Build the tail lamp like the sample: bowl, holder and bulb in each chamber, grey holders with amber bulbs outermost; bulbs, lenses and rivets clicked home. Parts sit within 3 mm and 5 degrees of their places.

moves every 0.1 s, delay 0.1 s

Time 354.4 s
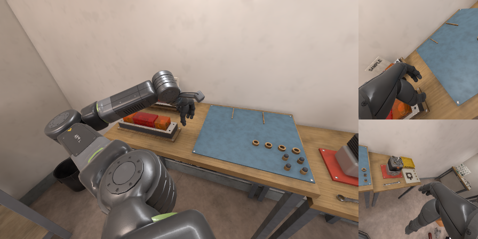C538 R599537249500600500593500537096t515488623i521606624m504606625r487607622l472604602e595520169 L506595369500600500454500411031t515478625i524431626m506431626r490460566l479461560e421563334 E569536

L556503478500503500500t501496500
L556504478500503500500t501497499i500504499m500504499r500500499
L555504478t500498500i500501500m500501500
L554505478500502499500
L554505478500503499500i500499500
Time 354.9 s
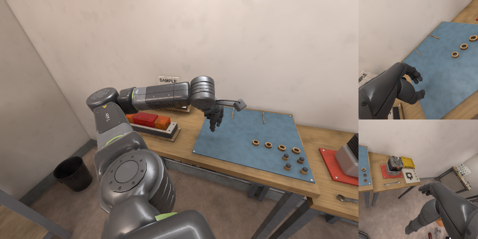C538 R598537249500600500593500537096t515488623i521606624m504606625r487607622l472604602e594520169 L533598359500600500450500413023t515472624i524434625m506435625r490460566l479461560e446557352 E569536

L555505477500503500500
L554505477500503500500
L554505478500503500500e561493511
L554506478500503500500
L553505478500503499500
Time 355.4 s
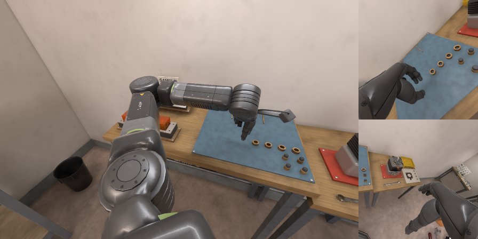C538 R598537249500600500593500537096t515488623i521606624m504606625r487607622l472604602e594520169 L560601348499600500446500416024t515473625i524434625m506434625r490460566l479462560e477554359 E569536

L554507477500503499500
L554508477
L548509479500502500500
L540510483500502500500e540501490
L526510489501502499500
